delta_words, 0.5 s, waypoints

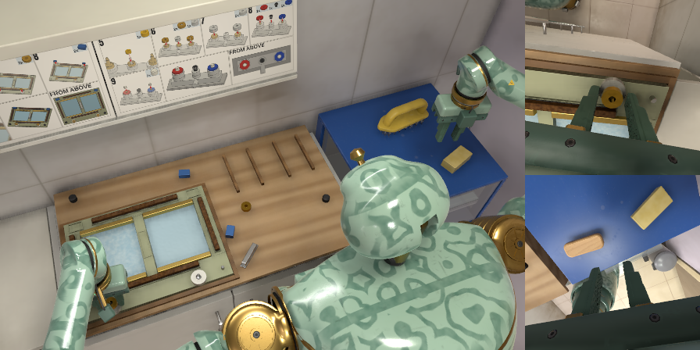R 452 878 764, 0 100 0, 99 0 11, 28. L -325 1033 407, 0 100 0, -97 0 -26, 35. Base. Camera 1938, 1 81 59, 100 -1 0

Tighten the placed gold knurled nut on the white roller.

R down 1 L right 0 cw 40 close 35 B500500500
